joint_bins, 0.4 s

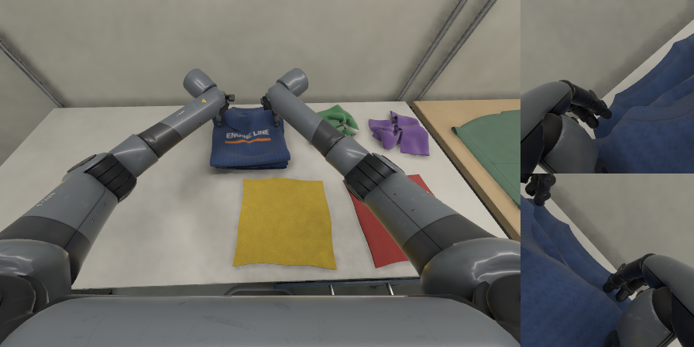R joints 56 15 -39 56 31 -58 23, 763 -48 894, 3 1 -100, 96 29 3, 84, tips 17 -4 124, 28 96 125, 6 97 125, -17 96 121. L joints 54 31 -49 66 35 -58 41, 766 154 896, 4 0 -100, -100 4 -4, 84, tips 17 4 124, 28 -96 125, 6 -97 124, -17 -97 121. Torso joints 657. Base. Head 0 55. Camera 122 0 1401, 57 0 -82, 0 -100 0

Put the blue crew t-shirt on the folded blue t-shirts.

132 126 128 120 132 129 125 222 128 128 128 128 128 128 128 128 128 128 128 128 131 126 128 122 131 129 125 221 128 128 128 128 128 128 128 128 128 128 128 128 128 128 128 128 128 128
